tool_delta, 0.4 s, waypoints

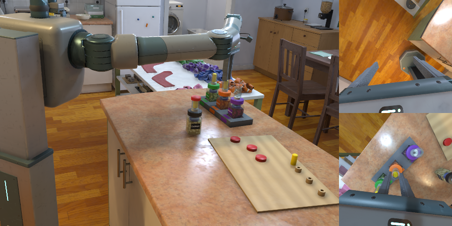R 299 487 1640, 0 100 0, -54 0 -84, 29. L -561 362 1778, 0 100 0, 91 0 -41, 128. Base. Camera 668, 2 39 92, 100 -5 0

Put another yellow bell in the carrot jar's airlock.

R516512484 L500500500500500500500
